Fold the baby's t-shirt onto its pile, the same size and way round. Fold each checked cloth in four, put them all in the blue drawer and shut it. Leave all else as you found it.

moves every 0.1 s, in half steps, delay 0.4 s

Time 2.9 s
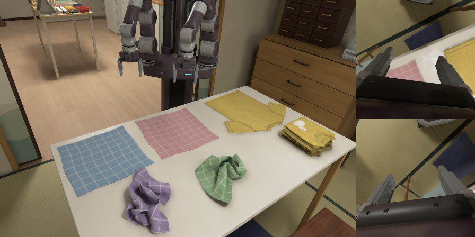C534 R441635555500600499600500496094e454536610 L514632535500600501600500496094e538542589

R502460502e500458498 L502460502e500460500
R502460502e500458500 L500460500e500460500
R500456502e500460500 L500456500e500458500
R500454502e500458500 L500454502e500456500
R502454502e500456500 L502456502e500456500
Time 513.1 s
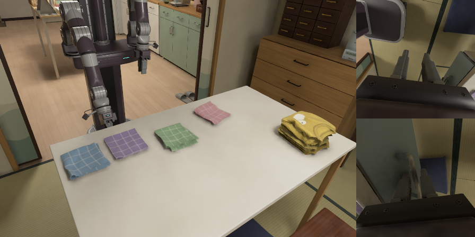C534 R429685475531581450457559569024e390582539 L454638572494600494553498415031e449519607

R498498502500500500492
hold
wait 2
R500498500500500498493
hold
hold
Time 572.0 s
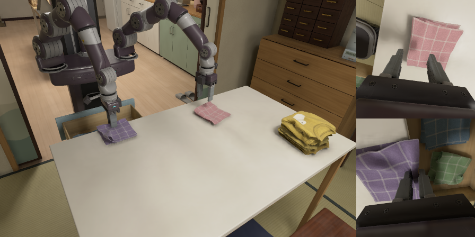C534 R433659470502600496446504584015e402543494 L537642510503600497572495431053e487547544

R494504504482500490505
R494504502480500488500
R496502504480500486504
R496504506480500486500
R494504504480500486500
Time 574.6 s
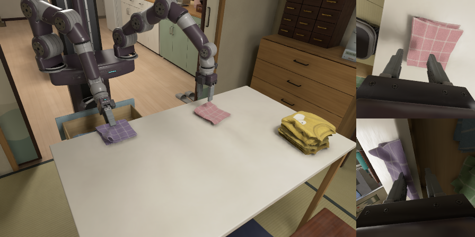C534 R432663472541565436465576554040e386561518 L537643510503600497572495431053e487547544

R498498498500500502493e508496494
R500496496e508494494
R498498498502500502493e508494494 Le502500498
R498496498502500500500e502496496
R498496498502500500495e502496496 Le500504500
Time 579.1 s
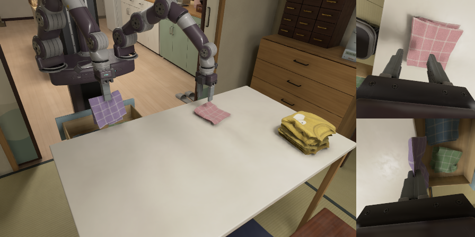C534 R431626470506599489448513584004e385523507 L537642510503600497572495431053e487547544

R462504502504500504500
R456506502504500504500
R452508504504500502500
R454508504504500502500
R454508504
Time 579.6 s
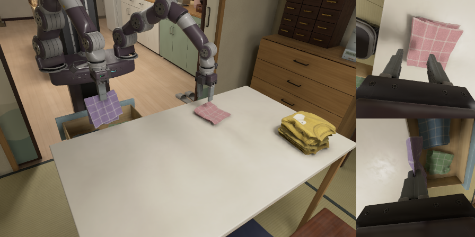C534 R426626470503600495448505585004e384522506 L537642510503600497572495431053e487547544

R454508504502500502500
R458506504502500502500
R464504504502500502500
R474504502
R482504502
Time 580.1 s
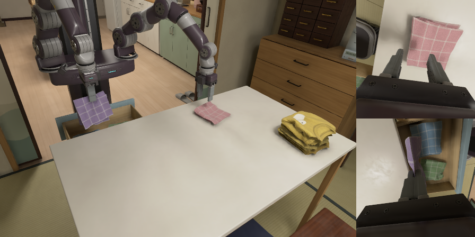C534 R414628471501600499447502585004e379521505 L537642510503600497572495431053e487547544

R488500502
hold
hold
hold
hold
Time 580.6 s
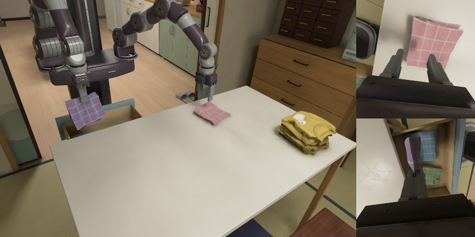C534 R406630471500600500447500585004e376520505 L537642510503600497572495431053e487547544

hold
hold
hold
hold
hold
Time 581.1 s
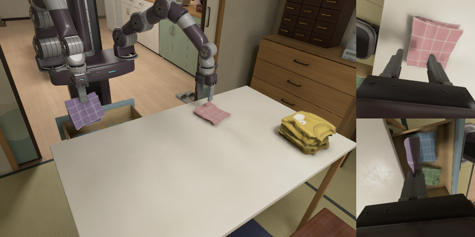C534 R405630471500600500447500585004e375519505 L537642510503600497572495431053e487547544

hold
hold
hold
hold
hold
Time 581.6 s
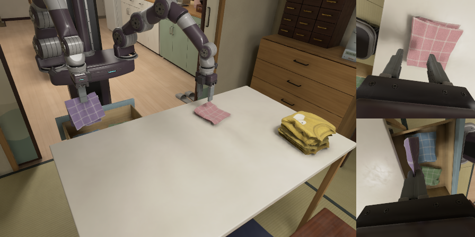C534 R405630471500600500447500585004e375519505 L537642510503600497572495431053e487547544

hold
hold
hold
hold
hold
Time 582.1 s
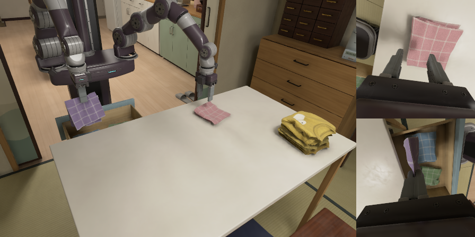C534 R405630471500600500447500585004e375519505 L537642510503600497572495431053e487547544

R498506500
R498512498
R500520496
R500528494
R500534494
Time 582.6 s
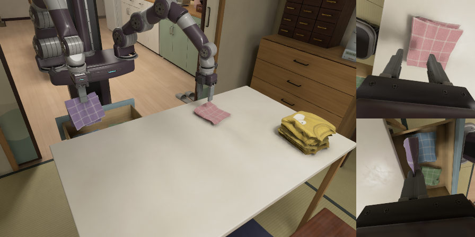C534 R405630471500600500447500585004e376520505 L537642510503600497572495431053e487547544

R500536494500500500500
R502536492
R502534492
R504532492
R506530490
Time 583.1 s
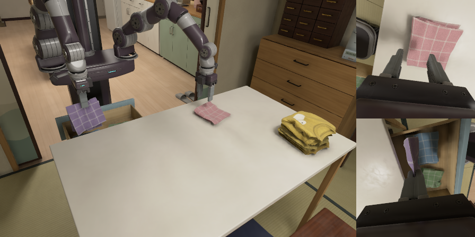C534 R406637470499600500447500585004e379523501 L537642510503600497572495431053e487547544

R506528488
R506528486
R504528490
R502528494
R498528500
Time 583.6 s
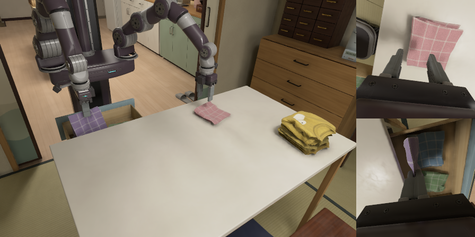C534 R407646468499600500447500585004e385529494 L537642510503600497572495431053e487547544

R494526506
R492526512
R488528518
R486528520
R484528520
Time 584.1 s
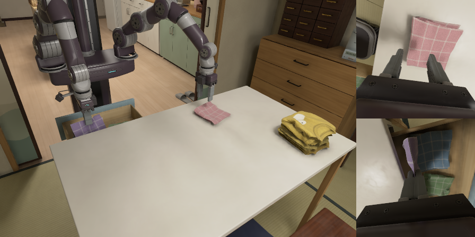C534 R409655465499600500447500585004e389535489 L537642510503600497572495431053e487547544

R484528524
R482526526
R480526528
R482526526
R482526526
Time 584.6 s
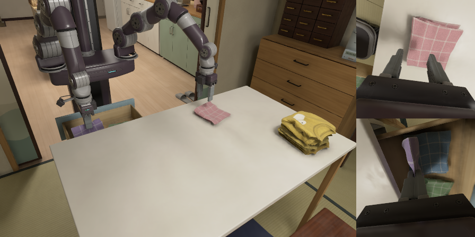C534 R406663469499600500447500585004e392539486 L537642510503600497572495431053e487547544

R484524526
R484524524
R484522522
R484522522
R484522522
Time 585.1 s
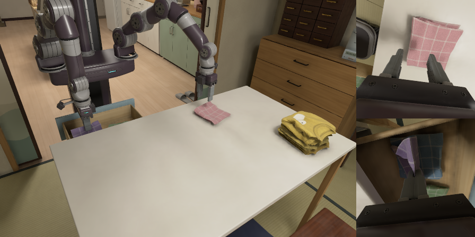C534 R402671476500600500447500585004e395544484 L537642510503600497572495431053e487547544

R484522520
R484522522
R486520520
R486518518
R488516516
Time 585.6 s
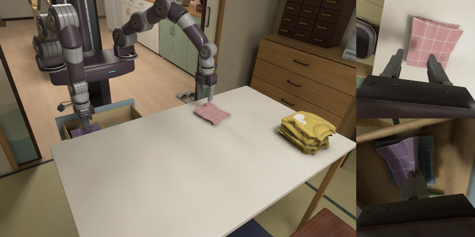C534 R398678483500600500447500585004e399552483 L537642510503600497572495431053e487547544

R490512514
R492508510
R494506506
hold
hold
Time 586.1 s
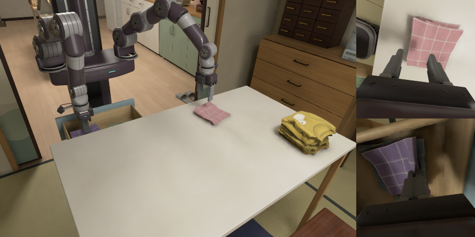C534 R395683488500600500447500585004e401557482 L537642510503600497572495431053e487547544

hold
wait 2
R496500504500500500510
R494500506500500500519
R494500510
R492500512500500500509
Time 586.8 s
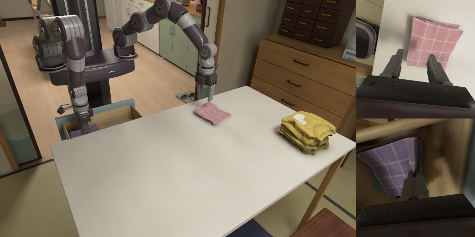C534 R394685489500600500447500585004e402558481 L537642510503600497572495431053e487547544

R492500510
R494500508500500500503
R496492504
R498480500
R500470498
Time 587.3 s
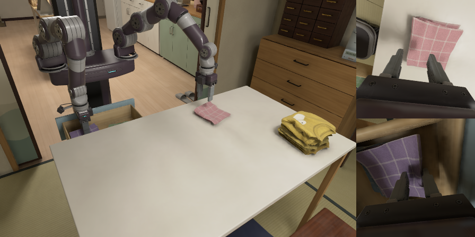C534 R393685491499600500447500585032e402559482 L537642510503600497572495431053e487547544

R500464498500500500503
R500466496
R502470496
R508480496
R516486494
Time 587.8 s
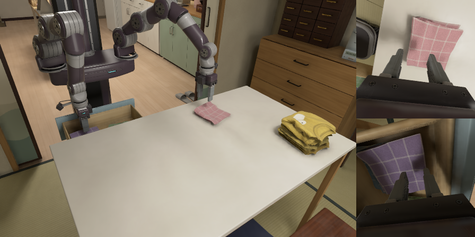C534 R392680491499600500447500585038e401555483 L537642510503600497572495431053e487547544

R528490494
R540492494500500500503
R548492494
R552492495
R548492494
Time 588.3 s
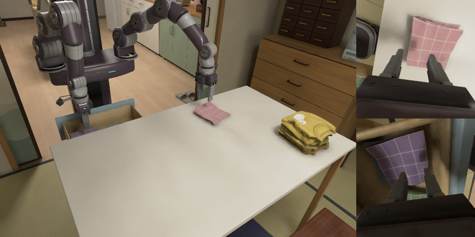C534 R395674490499600500447500585038e399548487 L537642510503600497572495431053e487547544

R540494494
R538494494
R542496494
R550494495
R550494497
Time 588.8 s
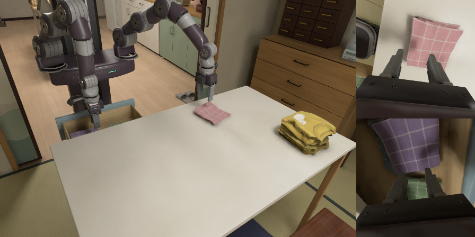C534 R409672488499600500447499585041e403546492 L537642510503600497572495431053e487547544

R544496496
R532498498
R522498498
hold
R502498500
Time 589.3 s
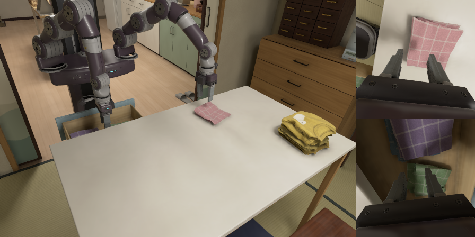C534 R422671487499600500447500585041e407546496 L537643510503600497572495431053e487547544

hold
hold
R496500502500506500500
R496502502500512500500
R496502502500516500500
R496502502500522498500
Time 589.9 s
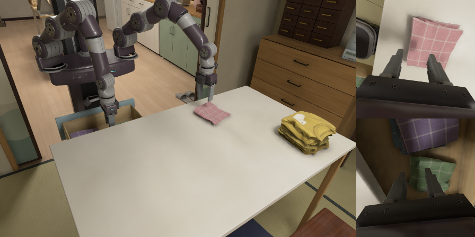C534 R426671486499600500447500585041e409547497 L537642510503600497572495431053e487547544

R496504504500528498500
R494506504500534500500
R494506504500536500500
R494506504500536500500
R494506506500536500500
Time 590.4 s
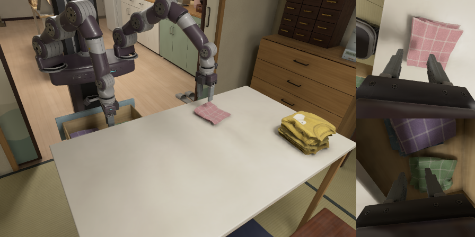C534 R425672487500600500461500592041e409548497 L537642510503600497572495431053e487547544

R494506506498536500497
R494506504498536500500
R496506504500536500500
R496506504500536500500
R494506504500536500500
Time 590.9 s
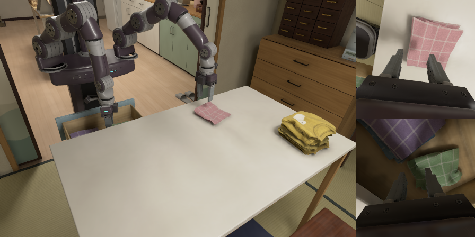C534 R425674488500600500494500600041e410549497 L537642510503600497572495431053e487547544

R494506504500534500500
R494506504500536500500
R496506504500536500500
R496506504500534500497
R494506506500536500500
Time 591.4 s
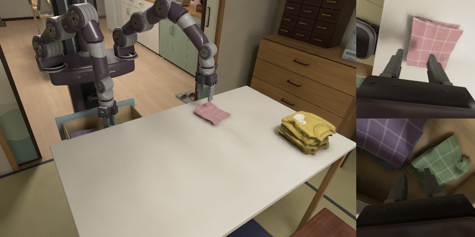C534 R424676489499600500525500597038e410551497 L537642510503600497572495431053e487547544

R494504506500536500500
R494504504500534500500
R494506504498536500500
R494506504498536500500
R496506504500536500500
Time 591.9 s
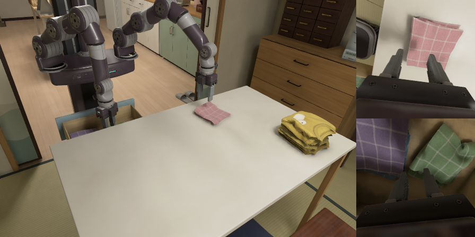C534 R423678490499600501557500582035e411552497 L537642510503600497572495431053e487547544

R496506504500536500500
R496506504500534500497
R496504504500530500500
R496504504500524500500
R496502504500518498500
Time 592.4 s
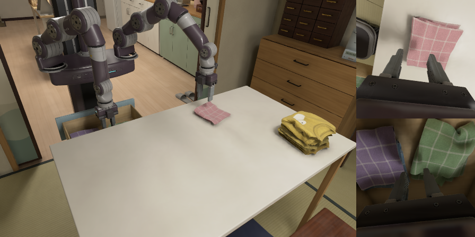C534 R422680491500600501581500558035e412554496 L537642510503600497572495431053e487547544

R496502502500514498500
hold
R498498500500502500500
R498498502
hold
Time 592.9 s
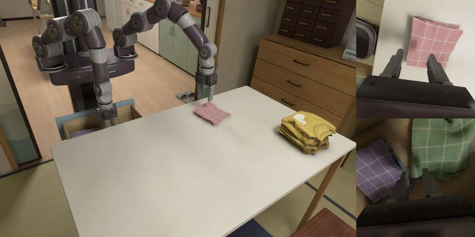C534 R421682492500600501594500535032e413555497 L537643510503600497572495431053e487547544

hold
R498502500
R498508500500502500500
R498514502500504500500
R498518502
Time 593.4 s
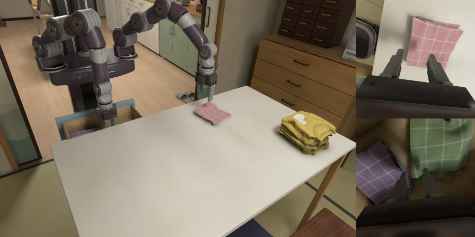C534 R421682492500600501595500532032e413555497 L537642510503600497572495431053e487547544

R498518502500502498500
R498516502500504498500
R498516502
R500516502
R500512502
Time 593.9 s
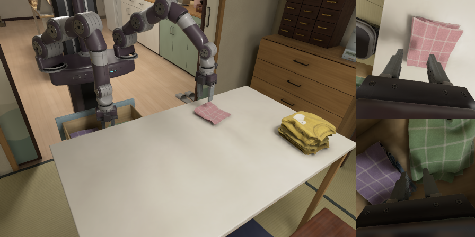C534 R421686492499600501595500530032e413560497 L537643510503600497572495431053e487547544

R498508502
R498504502
hold
hold
R498498500500500500495
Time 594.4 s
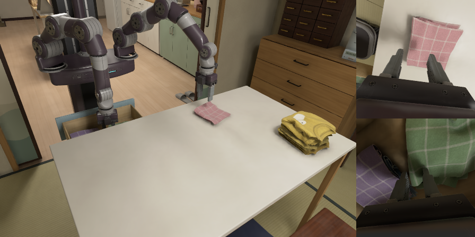C534 R422690492500600501596500529032e413563497 L537642510503600497572495431053e487547544

hold
hold
hold
R498500500500500500493
hold
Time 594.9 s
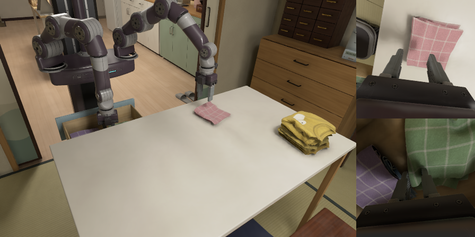C534 R422690493500600501596500529027e413564497 L537642510503600497572495431053e487547544

hold
hold
R498498502500500498493
hold
R496498500500500500500
hold
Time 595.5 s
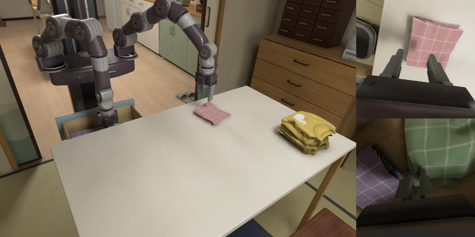C534 R422690492500600501596500529020e413564497 L537642510503600497572495431053e487547544

R498500500500500500495
hold
R498498502
hold
R498498502500500500496
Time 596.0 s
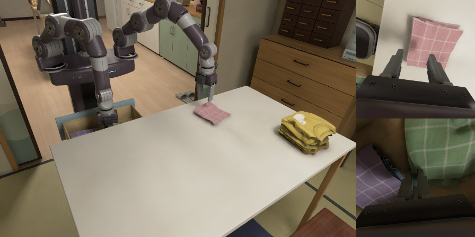C534 R422690492500600501596500529011e413564497 L537643510503600497572495431053e487547544

R498500500
R498500500
hold
hold
hold
hold
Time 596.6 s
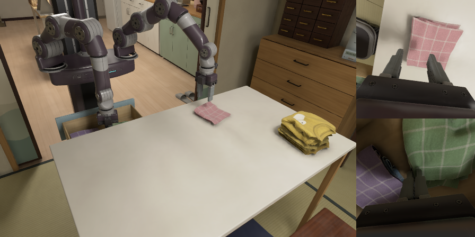C534 R422690493500600501596500529007e413564497 L537642510503600497572495431053e487547544

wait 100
R500494502e496496506 Le502502500
R502486506498498500500e494490512
R504478510498496500500
R508472512498494500500
R510466514498494500500
R512462516496492498500
R512462514496492498500
R512462512496492500500
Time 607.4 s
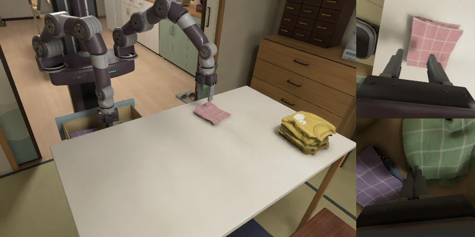C534 R423688494500600500595500530007e412562499 L537642510503600497572495431053e487547544

R512462512496492500500
R512464512496492498500
R512462510496492498500
R512460510496490496500
R512458510494488496500
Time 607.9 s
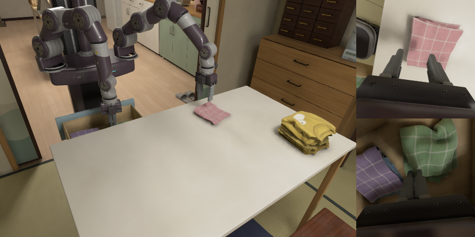C534 R426678497501600497593500537007e410553506 L537642510503600497572495431053e487547544

R514458510494488496500
R514456510494488496500
R512456508492488496500
R510456506492488496500
R510456506494488496500
